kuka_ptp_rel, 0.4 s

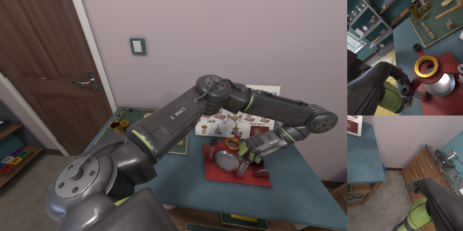R joints 62 69 -36 128 -110 94 -133, 423 -296 251, 0 0 -100, 100 0 0, 96, tips 15 -12 123, 21 106 124, 4 106 125, -13 107 122, -28 104 102. L joints 99 9 -108 63 115 -115 -165, 477 114 150, 0 0 -100, 80 -60 0, 25, tips 13 -26 124, 24 -65 125, 6 -67 125, -10 -44 55, -22 -42 50. Torso joints 413. Base. Head 51 38. Camera 78 65 575, 50 61 -62, 77 -63 0

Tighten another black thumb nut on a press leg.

R: PTP_REL {A1 0.16, A2 -0.11, A3 0.02, A4 0.02, A5 0.05, A6 0.21, A7 0.05}
L: PTP_REL {A1 -1.42, A2 4.93, A3 1.34, A4 -4.31, A5 13.23, A6 6.33, A7 27.04}
L: GRIP(28.4)
L: SET_index({index_x 0.0, index_y -1.5, index_z 0.0})
L: SET_ring({ring_x 0.3, ring_y 1.5, ring_z 5.1})
L: SET_little({little_x 0.4, little_y 1.6, little_z 4.2})
